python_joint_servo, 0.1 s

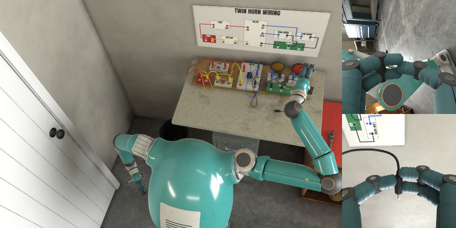R joints 135 128 -71 134 -129 55 -116, 499 -425 1246, 98 -18 -2, 2 2 100, 4, tips 0 -12 129, 12 8 131, -12 10 131. L joints 45 56 -110 54 -23 70 0, 23 370 455, -68 -63 -38, 24 29 -92, 0, tips 0 6 129, 12 -3 130, -12 -3 130. Torso joints 361. Base. Camera -509 -291 2340, 50 29 -82, 29 -94 -16
right.servo_j([2.354, 2.241, -1.236, 2.347, -2.254, 0.956, -2.029])
right.gripper.move(0.004)
right.move_thumb(0.000, -0.012, 0.129)
right.move_index(0.012, 0.008, 0.131)
right.move_middle(-0.012, 0.010, 0.131)
left.servo_j([0.783, 0.986, -1.916, 0.935, -0.394, 1.213, 0.000])
left.gripper.move(0.000)
left.move_thumb(0.000, 0.006, 0.129)
left.move_index(0.012, -0.003, 0.130)
left.move_middle(-0.012, -0.003, 0.130)
torso.move(0.361)
base.move(0.000, 0.000, 0.000)

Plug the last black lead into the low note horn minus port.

right.servo_j([2.266, 2.223, -1.369, 2.294, -2.373, 0.746, -1.985])
right.gripper.move(0.000)
right.move_thumb(0.000, -0.006, 0.126)
right.move_index(0.012, 0.003, 0.127)
right.move_middle(-0.012, 0.004, 0.128)
left.move_index(0.012, -0.002, 0.130)
left.move_middle(-0.012, -0.002, 0.130)
